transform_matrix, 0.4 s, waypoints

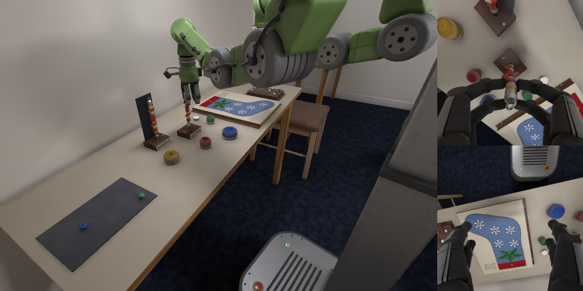R 451 -248 206, 0 0 -100, 0 100 0, 126, tips 18 -74 147, 18 74 147, -18 74 147, -18 -74 147. L 593 17 136, 0 0 -100, 86 -52 0, 13, tips 18 15 131, 18 -14 130, -18 -12 130, -18 12 130. Base. Camera -62 567 495, 57 -61 -55, -74 -67 -2
right matrix: -1.000 0.000 0.000 0.451 0.000 1.000 0.001 -0.248 0.000 0.001 -1.000 0.206; gripper: 0.126; thumb: 0.018 -0.074 0.147; index: 0.018 0.074 0.147; middle: -0.018 0.074 0.147; ring: -0.018 -0.074 0.147
left matrix: 0.516 0.857 -0.002 0.593 0.857 -0.516 0.000 0.017 -0.001 -0.002 -1.000 0.136; gripper: 0.013; thumb: 0.018 0.015 0.131; index: 0.018 -0.014 0.130; middle: -0.018 -0.012 0.130; ring: -0.018 0.012 0.130
base: 0.000 0.000 0.000

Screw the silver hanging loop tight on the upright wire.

left matrix: 0.429 0.903 -0.004 0.595 0.903 -0.429 0.001 0.017 -0.001 -0.003 -1.000 0.136; gripper: 0.012; thumb: 0.018 0.014 0.131; index: 0.018 -0.013 0.130; middle: -0.018 -0.013 0.130; ring: -0.018 0.013 0.131
